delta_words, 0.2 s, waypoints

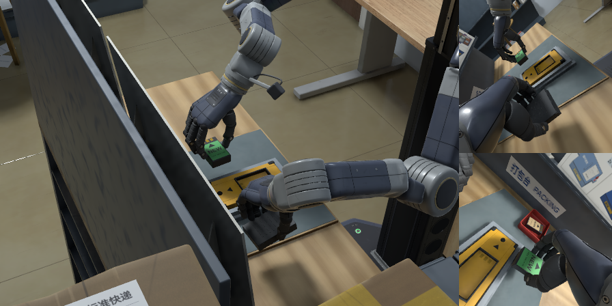R -20 926 1056, -1 100 -1, -84 -1 -54, 39, tips 15 19 124, 20 72 125, 4 72 126, -13 71 122, -28 68 109. L 92 920 844, 0 100 1, 45 0 -89, 51, tips 16 -14 124, 21 -80 125, 3 -80 125, -12 -75 121, -28 -75 109. Base. Camera 1020, 1 66 75, 100 -1 0

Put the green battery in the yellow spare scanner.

R right 18 down 1 near 9 ccw 18 close 15t500522495i500489497m501492498r500498500l500500500 L right 0 close 15t501460488i500523495m501515496r500503500l500500500 B500500500
